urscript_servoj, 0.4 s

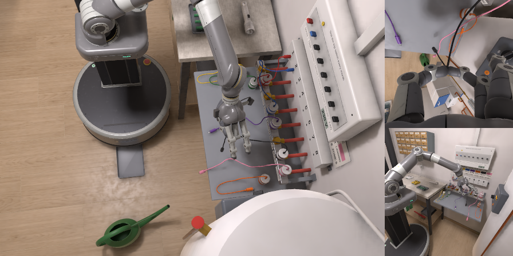R joints -97 56 -72 93 32 50 -11, 562 462 222, 52 1 -85, 81 31 50, 0, tips 0 -13 158, 30 94 176, 0 7 160, -30 95 176. Torso joints 737. Base. Camera 955 190 1597, -30 9 -95, 11 99 6
servoj([-1.6992, 0.9732, -1.2565, 1.6308, 0.5577, 0.8699, -0.1884])
rq_move(255)
set_thumb([0.000, -0.013, 0.158])
set_index([0.030, 0.094, 0.176])
set_middle([0.000, 0.007, 0.160])
set_ring([-0.030, 0.095, 0.176])
set_torso([0.737])
set_base([0.000, 0.000, 0.0000])

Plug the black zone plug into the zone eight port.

set_thumb([0.000, -0.007, 0.155])
set_index([0.030, 0.094, 0.177])
set_middle([0.000, -0.004, 0.154])
set_ring([-0.030, 0.094, 0.176])
